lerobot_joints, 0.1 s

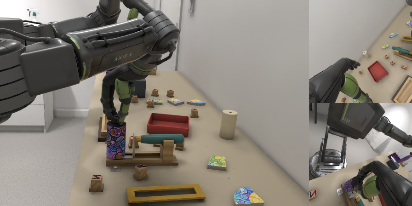R joints 95 19 -82 77 129 -96 -80, 424 -22 119, 0 -1 -100, -80 60 0, 17, tips 16 31 124, 23 62 125, 7 63 125, -10 43 56, -22 42 51. L joints 107 60 -62 117 86 -104 54, 414 252 261, 0 0 -100, -100 0 0, 96, tips 15 12 123, 21 -106 124, 4 -106 125, -13 -107 122, -28 -104 102. Torso joints 276. Base. Camera 615 -640 358, -16 94 -30, 98 19 6
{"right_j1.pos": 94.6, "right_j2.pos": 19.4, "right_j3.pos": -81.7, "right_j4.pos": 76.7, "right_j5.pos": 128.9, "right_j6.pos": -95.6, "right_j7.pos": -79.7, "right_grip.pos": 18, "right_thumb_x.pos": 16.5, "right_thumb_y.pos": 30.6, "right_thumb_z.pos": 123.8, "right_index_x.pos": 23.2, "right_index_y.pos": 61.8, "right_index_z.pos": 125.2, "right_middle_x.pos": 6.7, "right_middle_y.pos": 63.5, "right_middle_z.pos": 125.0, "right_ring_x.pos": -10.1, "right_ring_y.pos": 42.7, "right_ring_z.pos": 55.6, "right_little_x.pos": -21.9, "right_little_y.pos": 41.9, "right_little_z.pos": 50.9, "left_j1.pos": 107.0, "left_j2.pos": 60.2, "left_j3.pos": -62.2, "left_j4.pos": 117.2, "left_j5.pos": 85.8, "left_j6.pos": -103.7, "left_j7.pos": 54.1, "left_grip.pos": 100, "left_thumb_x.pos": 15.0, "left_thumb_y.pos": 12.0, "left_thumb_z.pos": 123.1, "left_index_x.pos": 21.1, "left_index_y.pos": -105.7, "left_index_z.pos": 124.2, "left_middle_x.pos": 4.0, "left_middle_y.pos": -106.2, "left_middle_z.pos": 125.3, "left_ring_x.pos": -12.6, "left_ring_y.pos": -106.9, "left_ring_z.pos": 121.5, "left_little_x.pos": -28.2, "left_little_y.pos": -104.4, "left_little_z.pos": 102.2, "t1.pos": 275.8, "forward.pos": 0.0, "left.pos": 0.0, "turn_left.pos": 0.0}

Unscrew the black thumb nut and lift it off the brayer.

{"right_j1.pos": 97.6, "right_j2.pos": 10.2, "right_j3.pos": -87.0, "right_j4.pos": 66.7, "right_j5.pos": 130.6, "right_j6.pos": -109.9, "right_j7.pos": -105.2, "right_grip.pos": 2, "right_thumb_x.pos": 14.5, "right_thumb_y.pos": 53.1, "right_thumb_z.pos": 115.7, "right_index_x.pos": 21.8, "right_index_y.pos": 50.3, "right_index_z.pos": 121.3, "right_middle_x.pos": 5.5, "right_middle_y.pos": 50.4, "right_middle_z.pos": 120.0, "right_ring_x.pos": -10.6, "right_ring_y.pos": 42.3, "right_ring_z.pos": 56.0, "right_little_x.pos": -21.2, "right_little_y.pos": 41.1, "right_little_z.pos": 51.6, "left_j1.pos": 107.1, "left_j2.pos": 60.1, "left_j3.pos": -62.1, "left_j4.pos": 117.0, "left_j5.pos": 85.9, "left_j6.pos": -103.8, "left_j7.pos": 54.0, "left_grip.pos": 100, "left_thumb_x.pos": 15.0, "left_thumb_y.pos": 12.0, "left_thumb_z.pos": 123.1, "left_index_x.pos": 21.1, "left_index_y.pos": -105.6, "left_index_z.pos": 124.2, "left_middle_x.pos": 4.0, "left_middle_y.pos": -106.2, "left_middle_z.pos": 125.3, "left_ring_x.pos": -12.6, "left_ring_y.pos": -106.9, "left_ring_z.pos": 121.5, "left_little_x.pos": -28.2, "left_little_y.pos": -104.4, "left_little_z.pos": 102.2, "t1.pos": 274.5, "forward.pos": 0.0, "left.pos": 0.1, "turn_left.pos": 0.0}
